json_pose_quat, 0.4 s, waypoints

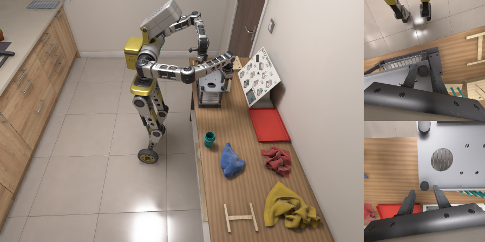R 567 -118 228, 0 0 -100, -39 92 0, 46. L 392 86 191, 0 0 -100, 30 95 0, 33. Base. Camera 437 -1365 1238, -8 65 -76, 99 15 3
{"right": {"position": [0.567, -0.118, 0.228], "rotation": [0.002, 0.197, -0.980, 0.002], "gripper": 0.046}, "left": {"position": [0.392, 0.086, 0.191], "rotation": [0.001, -0.151, -0.988, -0.002], "gripper": 0.033}, "base": [0.000, 0.000, 0.000]}

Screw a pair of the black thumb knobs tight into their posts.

{"right": {"position": [0.567, -0.120, 0.228], "rotation": [0.001, 0.200, -0.980, 0.000]}, "left": {"position": [0.391, 0.085, 0.191], "rotation": [0.002, 0.272, -0.962, -0.002]}}
